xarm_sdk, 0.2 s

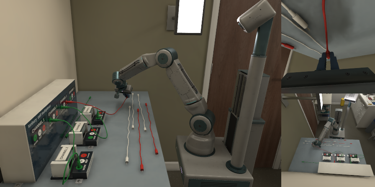R 498 -388 61, -18 -65 -73, 96 -27 0, 11. Base. Camera 344 945 530, 4 -95 -32, -100 -5 2
arm.set_servo_cartesian([497.9, -387.7, 61.3, -179.8, 42.8, 74.8])
arm.set_gripper_position(81)
base.move(0.0, 0.0, 0.0)

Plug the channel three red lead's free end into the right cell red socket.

arm.set_servo_cartesian([499.9, -379.6, 71.8, -180.0, 36.2, 70.4])
arm.set_gripper_position(0)
